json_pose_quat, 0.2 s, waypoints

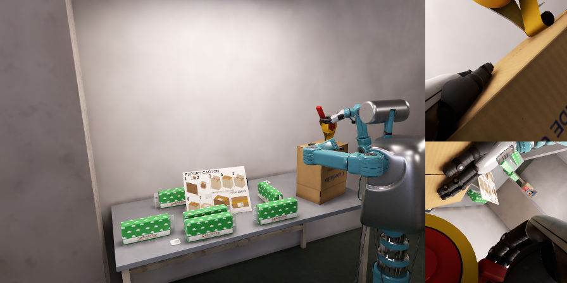R 537 -298 1314, 98 -16 -9, 13 95 -29, 17, tips 12 29 124, 24 59 125, 6 63 126. L 526 -205 1072, 34 -33 -88, -77 44 -46, 30, tips 55 -104 74, 27 -143 97, 5 -154 101. Base. Camera -341 1588 1607, 71 -67 -21, -69 -72 -5
{"right": {"position": [0.537, -0.298, 1.314], "rotation": [0.658, -0.051, 0.735, -0.153], "gripper": 0.017, "thumb": [0.012, 0.029, 0.124], "index": [0.024, 0.059, 0.125], "middle": [0.006, 0.063, 0.126]}, "left": {"position": [0.526, -0.205, 1.072], "rotation": [0.071, -0.476, 0.845, -0.235], "gripper": 0.030, "thumb": [0.055, -0.104, 0.074], "index": [0.027, -0.143, 0.097], "middle": [0.005, -0.154, 0.101]}, "base": [0.000, 0.000, 0.000]}

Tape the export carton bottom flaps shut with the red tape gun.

{"right": {"position": [0.540, -0.273, 1.314], "rotation": [0.659, -0.054, 0.735, -0.152], "gripper": 0.001, "thumb": [0.019, 0.058, 0.114], "index": [0.022, 0.049, 0.121], "middle": [0.005, 0.045, 0.117]}, "left": {"position": [0.525, -0.205, 1.064], "rotation": [0.062, -0.478, 0.848, -0.222], "gripper": 0.015, "index": [0.027, -0.143, 0.098], "middle": [0.004, -0.141, 0.114]}}
